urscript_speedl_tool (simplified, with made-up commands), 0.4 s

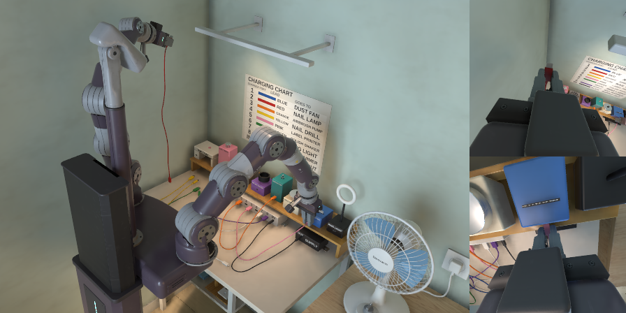R 322 1054 1321, 16 97 17, 72 0 -69, 11. L -227 479 1614, 39 42 82, 87 11 -47, 15. Base. Camera 1154, 2 51 86, 100 -4 0

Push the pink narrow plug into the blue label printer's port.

right: speedl(in_tool([0.004, 0.000, 0.001, 0.00, 0.00, 0.00]), a=5)
right: rq_move(255)
left: speedl(in_tool([0.000, 0.000, 0.000, 0.00, 0.00, 0.00]), a=5)
left: rq_move(255)
set_base([0.000, 0.000, 0.000])
